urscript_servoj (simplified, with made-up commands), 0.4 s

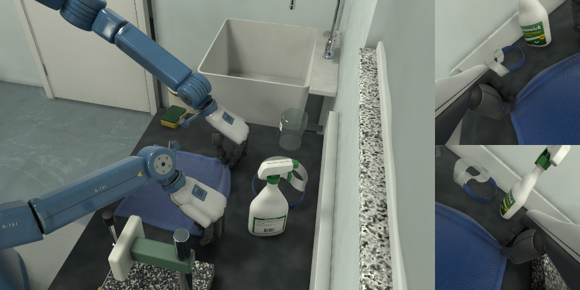R joints -19 29 0 107 -4 -67 63, 501 -508 843, -1 2 -100, 69 -72 -2, 1, tips 21 53 177, 30 77 179, 6 74 180, -18 72 173, -40 73 155. L joints 52 -10 -92 47 40 -35 28, 696 -311 844, -2 2 -100, -69 73 2, 0, tips 22 -53 177, 30 -75 179, 6 -72 179, -18 -72 173, -40 -75 155. Torso joints 652. Camera 184 -1111 1775, 37 64 -67, 86 -51 0
right: servoj([-0.3289, 0.5140, -0.0057, 1.8725, -0.0642, -1.1622, 1.0917])
right: rq_move(253)
right: set_thumb([0.021, 0.053, 0.177])
right: set_index([0.030, 0.077, 0.179])
right: set_middle([0.006, 0.074, 0.180])
right: set_ring([-0.018, 0.072, 0.173])
right: set_little([-0.040, 0.073, 0.155])
left: servoj([0.9021, -0.1780, -1.6091, 0.8171, 0.7034, -0.6193, 0.4959])
left: rq_move(255)
left: set_thumb([0.022, -0.053, 0.177])
left: set_index([0.030, -0.075, 0.179])
left: set_middle([0.006, -0.072, 0.179])
left: set_ring([-0.018, -0.072, 0.173])
left: set_little([-0.040, -0.075, 0.155])
set_torso([0.652])

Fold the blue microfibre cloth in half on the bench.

right: servoj([-0.3829, 0.5079, 0.0062, 1.9918, -0.0785, -1.2341, 1.0987])
right: rq_move(255)
right: set_thumb([0.022, 0.068, 0.173])
right: set_index([0.029, 0.068, 0.176])
right: set_middle([0.006, 0.068, 0.177])
right: set_ring([-0.018, 0.070, 0.173])
right: set_little([-0.040, 0.072, 0.155])
left: servoj([0.9320, -0.0674, -1.6212, 1.0538, 0.6358, -0.7176, 0.6187])
left: set_thumb([0.022, -0.069, 0.173])
left: set_index([0.029, -0.064, 0.176])
left: set_middle([0.006, -0.066, 0.176])
left: set_ring([-0.018, -0.070, 0.173])
left: set_little([-0.039, -0.073, 0.155])
set_torso([0.651])
